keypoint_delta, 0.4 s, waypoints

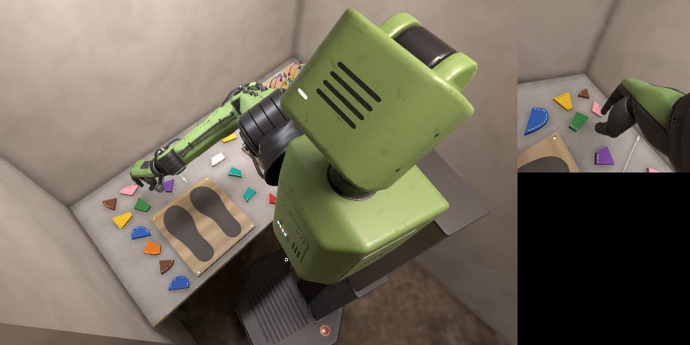R -374 980 499, -14 99 -6, -94 -12 33, 10, tips 15 29 125, 15 64 125, 6 44 74, -10 40 67. Base. Camera 1105, 1 87 49, 100 -1 0

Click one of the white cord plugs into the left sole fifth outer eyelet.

R501500500503501498494500501t500500500i499500500m500500499r500500500 B500500462
